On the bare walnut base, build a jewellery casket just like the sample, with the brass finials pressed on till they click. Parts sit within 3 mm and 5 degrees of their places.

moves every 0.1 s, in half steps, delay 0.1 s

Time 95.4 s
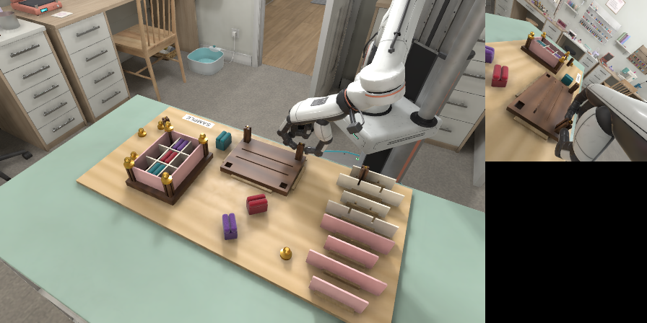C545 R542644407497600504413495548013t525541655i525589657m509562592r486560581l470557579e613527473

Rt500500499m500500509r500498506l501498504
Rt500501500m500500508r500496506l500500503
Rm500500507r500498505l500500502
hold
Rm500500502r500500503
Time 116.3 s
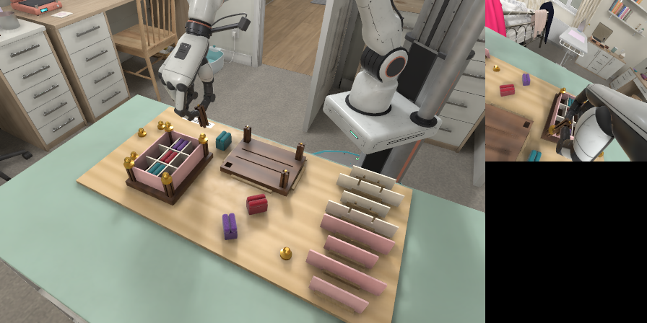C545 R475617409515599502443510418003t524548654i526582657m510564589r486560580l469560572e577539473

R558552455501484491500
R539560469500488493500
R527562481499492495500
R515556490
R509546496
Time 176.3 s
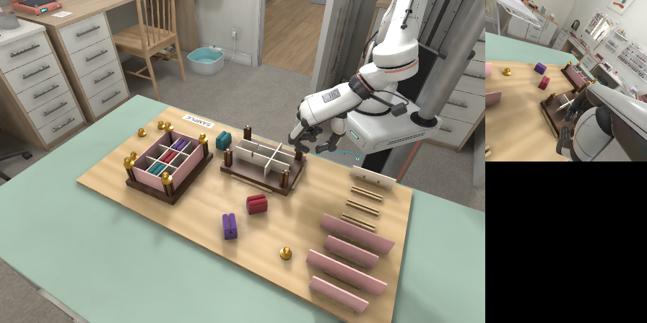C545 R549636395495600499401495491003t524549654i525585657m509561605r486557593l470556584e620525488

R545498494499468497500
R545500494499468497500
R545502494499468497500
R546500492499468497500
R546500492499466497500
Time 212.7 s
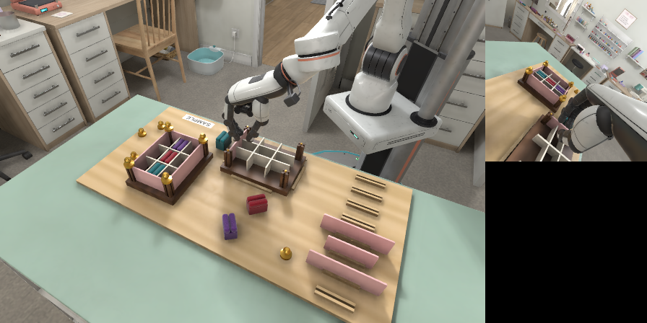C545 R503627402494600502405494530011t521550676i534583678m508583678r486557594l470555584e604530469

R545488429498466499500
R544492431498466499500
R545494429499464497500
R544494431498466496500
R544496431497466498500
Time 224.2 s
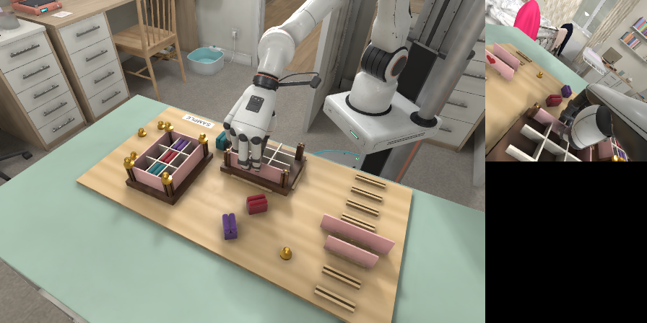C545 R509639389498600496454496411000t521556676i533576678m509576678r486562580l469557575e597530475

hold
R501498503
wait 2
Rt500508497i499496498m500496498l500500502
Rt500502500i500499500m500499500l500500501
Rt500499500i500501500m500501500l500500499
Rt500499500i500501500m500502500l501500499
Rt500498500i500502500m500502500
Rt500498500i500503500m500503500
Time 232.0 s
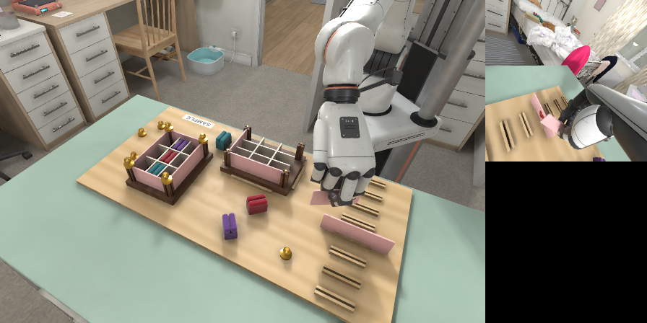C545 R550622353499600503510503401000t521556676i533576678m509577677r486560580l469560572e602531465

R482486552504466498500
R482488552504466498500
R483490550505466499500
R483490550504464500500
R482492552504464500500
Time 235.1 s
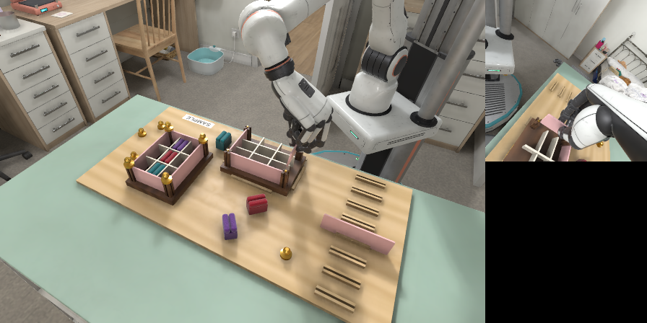C545 R536624393492600504587509452000t521556676i533576678m509577678r486561579l469558575e589536464

R496504502496498495500
R498506503498498496500
R503504502
R504504500
R503504499
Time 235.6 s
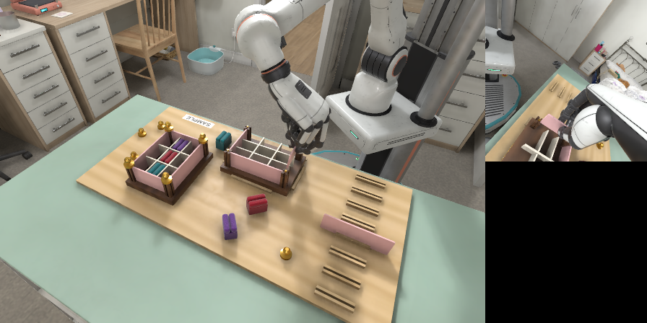C545 R536625393495600503588506454000t521556676i533576678m509577678r486561579l469558575e587537464

R499506502498500496500
R497506505496500495500
hold
hold
hold
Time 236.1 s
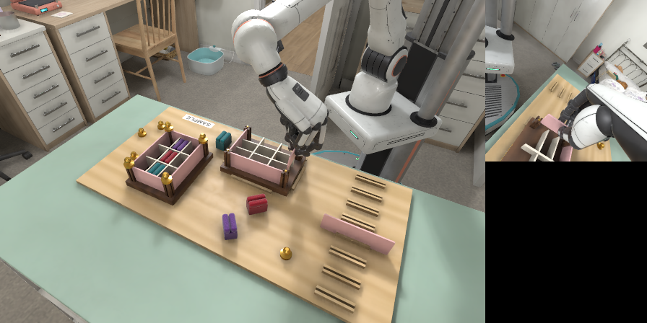C545 R535627393497600501588503453000t521556676i533576678m509577678r486561579l469558575e586537464

hold
hold
R498502503497500494500
R497506505495498488500
R495512504496498491500
R498514503497498494500
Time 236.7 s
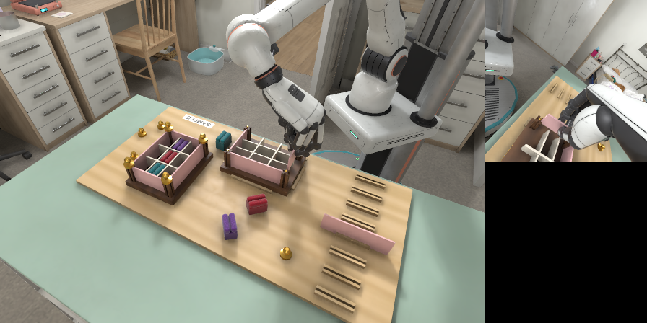C545 R535629393503600498589497454000t521556676i533576678m509577678r486561579l469558575e583539463

R501518503499500497500
R501520503501500503500
R502522504
R501524503
R499522502
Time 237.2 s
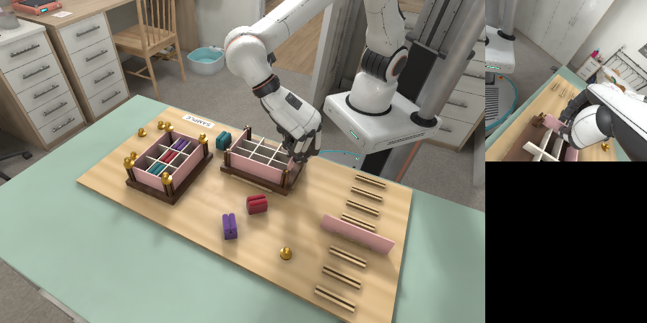C545 R535635393503600499589497455000t521556676i533576678m509577678r486561579l469558575e581540462

R501520503
R500516504
R500512504
R501504503
hold
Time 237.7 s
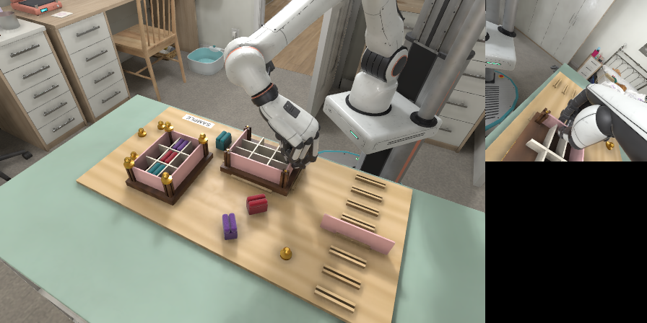C545 R535639393503600499589497455000t521556676i533576678m509577677r486561579l469558575e580541461

hold
hold
hold
Rt501507498i499496499m500497499l500500501
Rt501500500i500499500m500499500l500500501
Rt500499500i500501500m500501500l501500500
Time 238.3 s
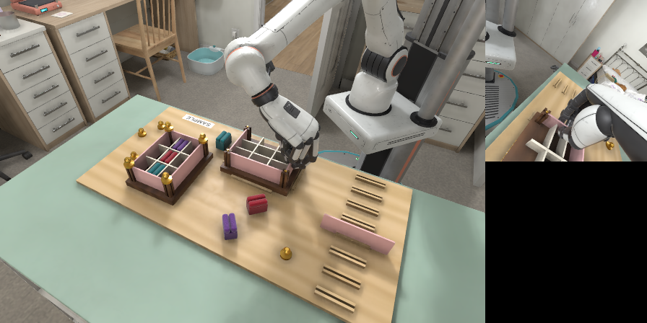C545 R535639393503600498589497455000t521555676i534577678m509577678r486561579l468558576e580541461

Rt500499500i500502500m500502500l501500500
Rt500499500i500503500m500503500
Rt500498500i500503500m500503500
Rt500497500i500503500m500503500
Ri500503500m500503500r500498505l500500502
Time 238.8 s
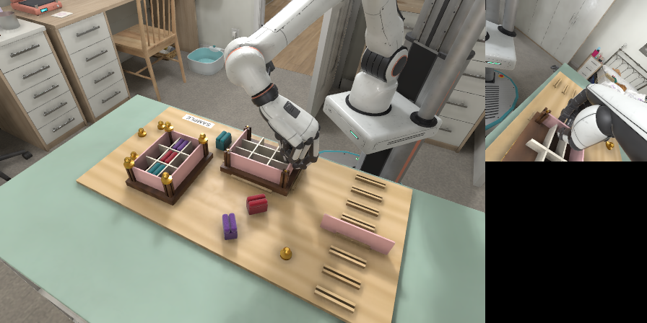C545 R535639393503600498589497455007t521552677i534581678m509581678r486561579l469558575e580541461

Rt500498500l500500504
Rr500497510l501498507
Rt500499500r500499506
Rr500500505l502498504
Rr500500503l501500502
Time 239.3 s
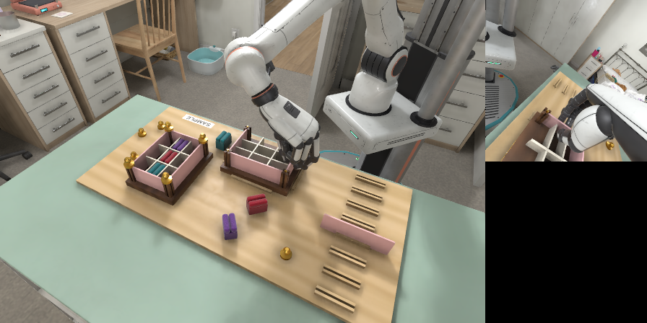C545 R535639393503600498589497455011t521550676i534583678m509583678r486558589l469556583e580541461

Rr500500503l501500502
Rr500500503
R501488503r500499502
R501470503r500499502
R506456497500506500500
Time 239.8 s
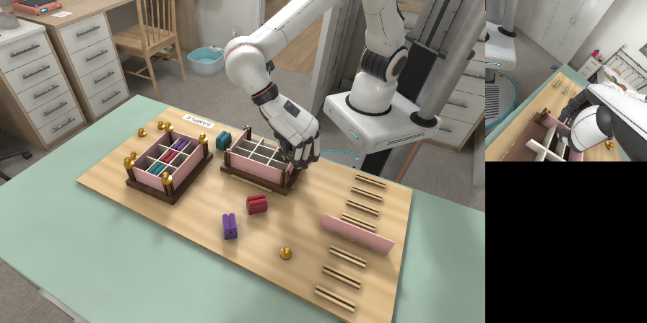C545 R535637393503600498589497455011t521550676i534583678m509583678r486557593l470556585e581541462

R510456487500514500500
R516466477500522500500
R521476468500530500500
R525484464500534500500
R528490463499534502500
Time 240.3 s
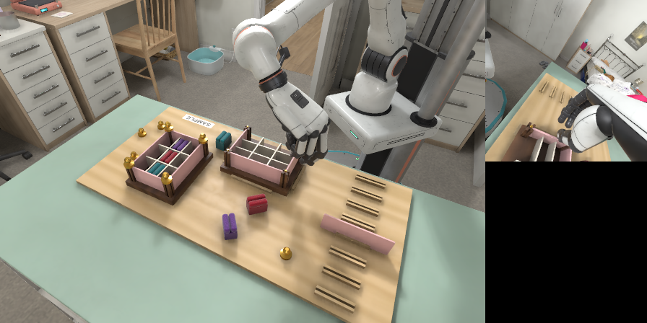C545 R539629386503600499577497436011t521550676i534583678m509583678r486557594l470556585e587537464

R526492462499534502500
R526492462497536501500
R525494464496536502500
R527496465496534502500
R525496464497534501500
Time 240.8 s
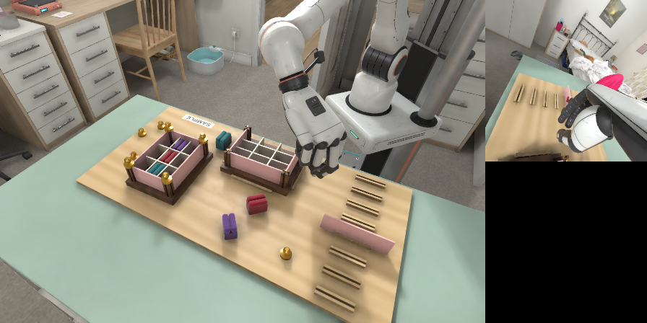C545 R545628375502600499552498415011t521550676i534583678m509583678r486557594l470556585e596532467

R525498464497536501500
R525498464498536503500
R526498462498534503500
R525498464497534501500
R525502464497534501500
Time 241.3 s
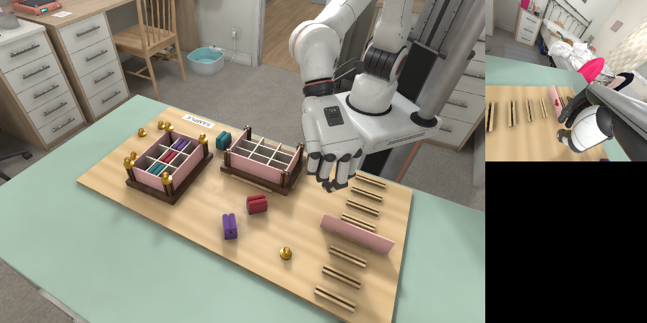C545 R552628364501600500521499402011t521550676i534583678m509583678r486557594l470556585e603530469

R526502462499536502500
R525502464499536502500
R524502463498534503500
R524502463498534503500
R525506464499534502500
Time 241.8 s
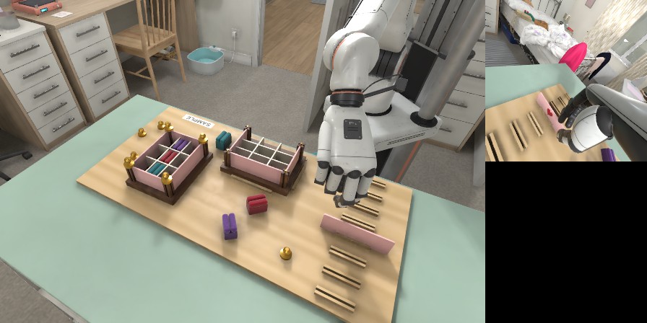C545 R558629353500600500488500401011t521550676i534583678m509583678r486557594l470556585e608529469

R525506464499534502500
R523508465499532502500
R521508468499528502500
R518510473499524502500
R515512478499520502500
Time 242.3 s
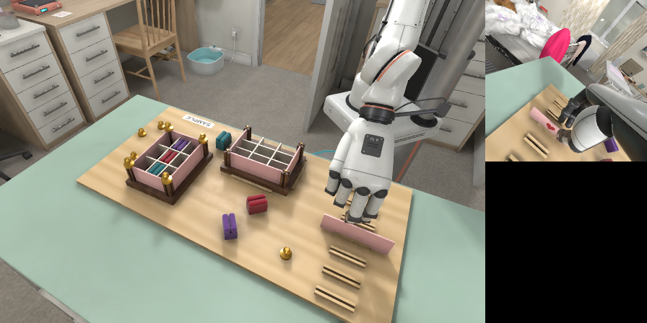C545 R563631344501600500460500408011t521550676i534583678m509583678r486557594l470556585e610530465

R512512484499514502500
R509514489499510502500
R505510496499506502500
R503506499
hold
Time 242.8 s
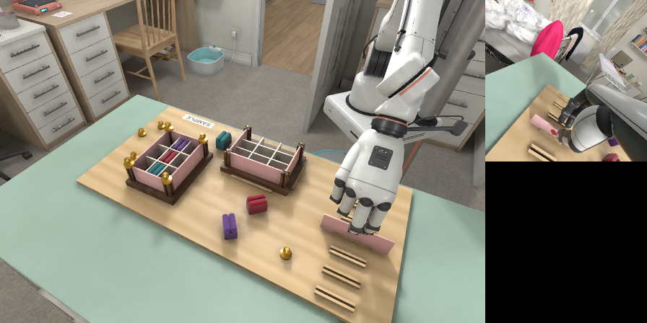C545 R565635341500600500453500412011t521550676i534583678m509583678r486557594l470556585e611531462

R501498503
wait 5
R499500502
hold
hold
hold
R501510503500502500500
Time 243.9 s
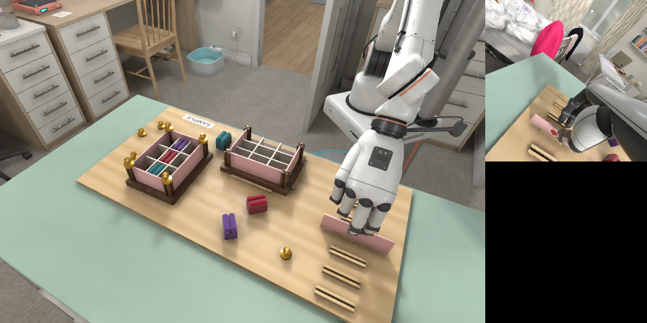C545 R565635341500600500453500412011t521550676i534583678m509583678r486557594l470556585e610531462

R501524503
R501534503
R498532503
R500526504
R501516503
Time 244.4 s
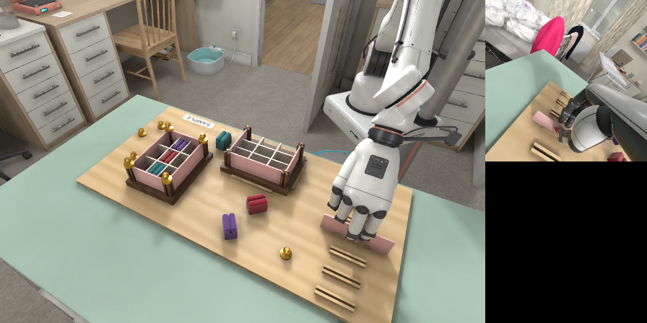C545 R565642341500600500452500412011t521550676i534583678m509583678r486557594l470556585e609532459

R502506501
hold
R499498502
hold
Rt500502500i500496500m500497500
R501498503t500505500i500494500m500495500
Ri500494500m500495500
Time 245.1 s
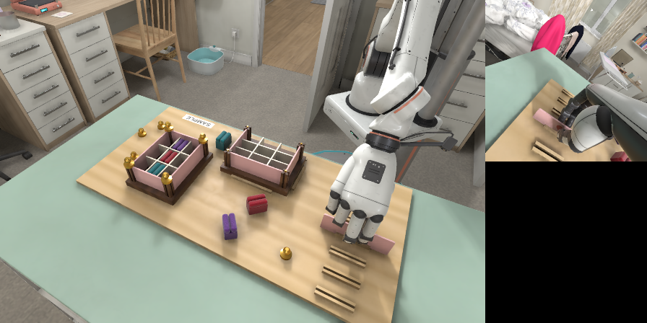C545 R565644341500600500452500412009t521551677i534581679m509581678r486557594l470556585e609532459

Rt500504500i500493499m500495500
Ri500497499m500495500
Rt500503499m500499499
Rt501510497i499496499m500498498r500500497l500500497
Rt502515495i498494498m500496497r500500496l501500496
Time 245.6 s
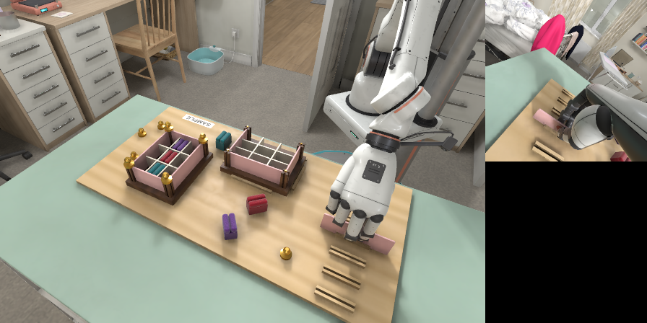C545 R565644341500600500452500412001t521554677i534576678m509577678r486557594l470556585e609532459

Rt502515495i498493497m499494497r500500496
R501494503t502515495i498491497m499493497r500500496l501501496
R501480503r500500496
R499460506r500500496l501501497
R489444519501500498500r500501496l500501497
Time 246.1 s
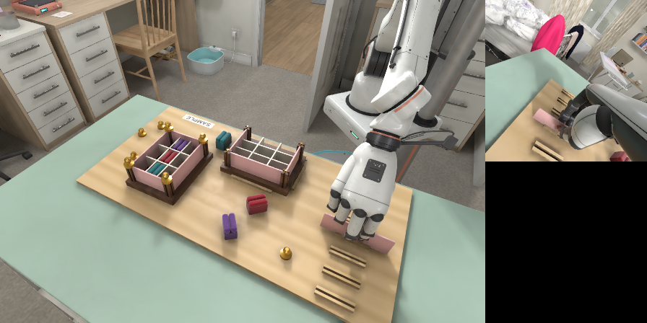C545 R565641341499600500452500412000t521556676i534576679m509576677r486557587l470557579e610531461

R478440538504500498500
R467442557r499501496l500501497
R457448574
R452458583r499501497l500501497
R449466588503498499500
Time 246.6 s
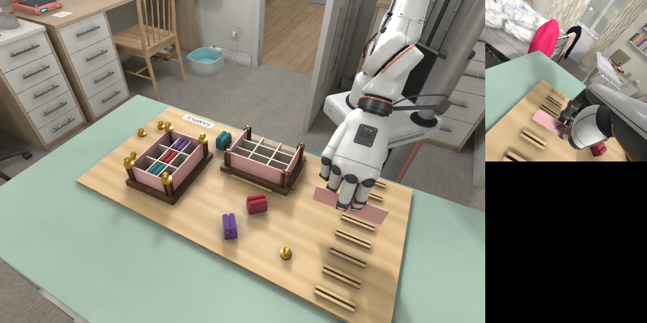C545 R557627355500600501452501412000t521556676i534575678m509577678r486558582l469558575e613527475

R448472590505498499500r500502498l500501498
R445476591
R446480589504500498500
R446484594505500499500r499502499
R447488592505500499500
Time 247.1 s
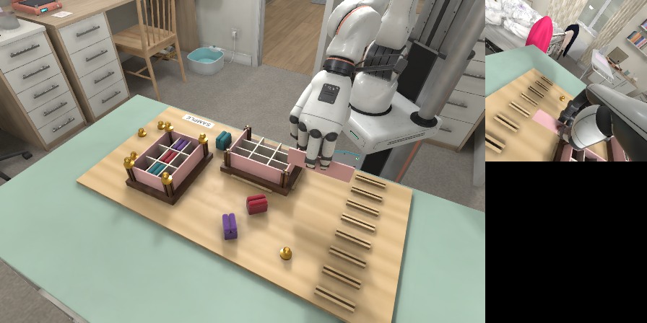C545 R543620379502600502453503412000t521556676i534575678m509577678r486560580l469559572e617525486

R447492592505500499500
R445494591505500499500
R447498587505500499500
R454504580506500497500
R459508571
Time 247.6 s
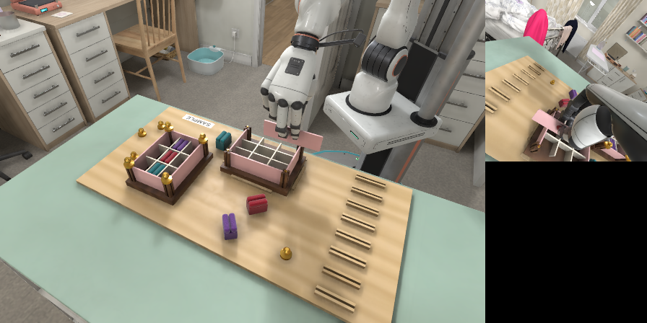C545 R530619403503600505453506412000t521556676i534575678m509577678r485561579l469559572e619525489

R466512559
R474518545
R484520528
R492520514
R499512506
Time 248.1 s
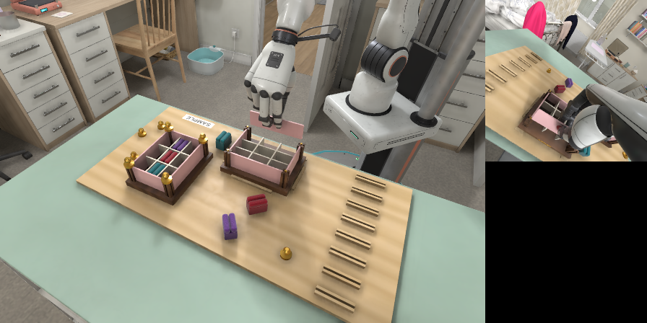C545 R523623415504600506453507412000t521556676i534575678m509577678r485561579l469559572e618525489

R501504503502500501500
hold
hold
hold
Rl501499502
hold
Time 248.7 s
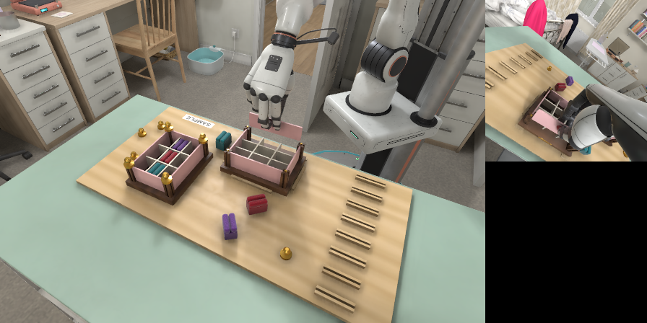C545 R523624415504600507453508412000t521556676i534575678m509577678r485561580l469559574e617525489

Rl501499502
Rl501500503
hold
Rl501500503
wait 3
R501500503495504501500
R500504504492508502500
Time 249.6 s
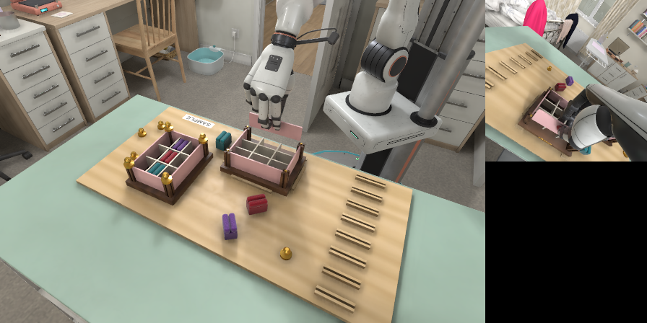C545 R523624415504600507453508412000t521556676i534575678m509577678r485561580l469558576e618525489

R500506504494506503500
R499504502
R498506499
R498506499
R501506503497500501500
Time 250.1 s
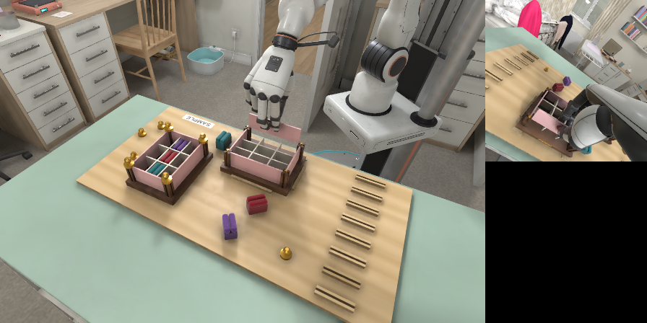C545 R522626415503600503450504414000t521556676i534575678m509577678r485561580l469558576e618525489

R501506505495500501500
R502504504496500502500
hold
hold
hold
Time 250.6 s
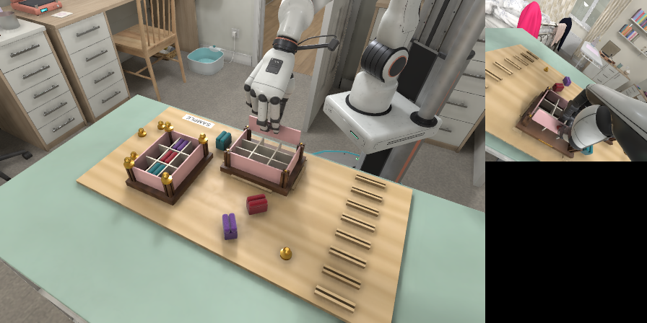C545 R522627415501600501450501414000t521556676i534575678m509577678r485561580l469558576e619525490

hold
hold
hold
R502498501
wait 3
R501504503497500501500
R502508504495500501500
R501512505493500500500
R501514505495500501500
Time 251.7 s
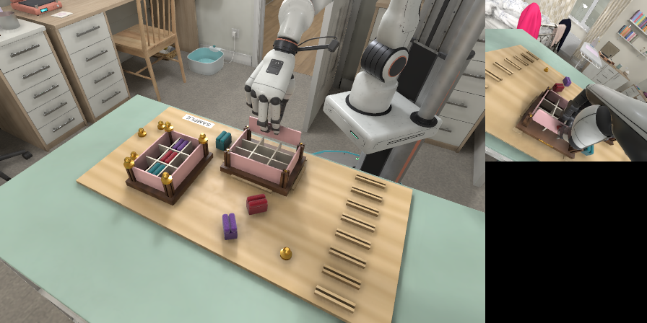C545 R523629416501600498450498413000t521556676i534575678m509577678r485561580l469558576e620525490

R502518504495500501500
R503520502
R502524504497500501500
R501526503
R501524503
